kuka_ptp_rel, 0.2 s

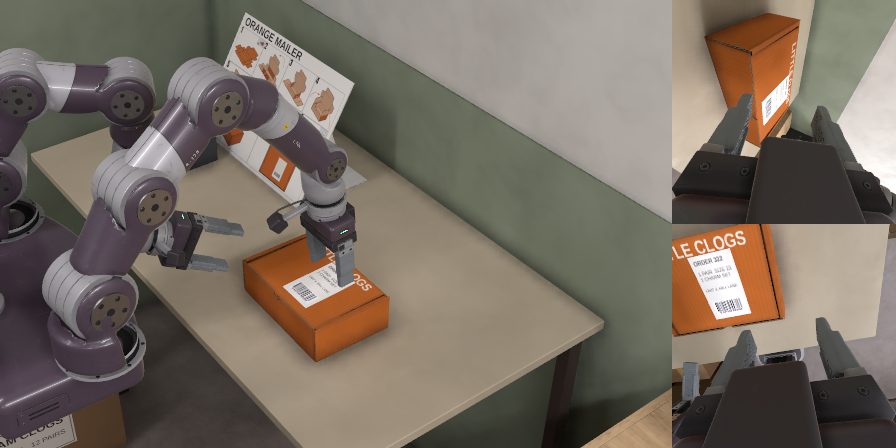R joints -5 34 6 100 0 34 5, 496 -149 217, 9 1 -100, 1 -100 0, 70. L joints -22 25 63 111 7 -84 92, 417 71 150, 88 -23 -42, 40 -11 91, 70. Torso joints 793. Base. Camera -299 -1301 1349, 46 66 -60, 82 -57 0

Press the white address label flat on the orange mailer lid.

END
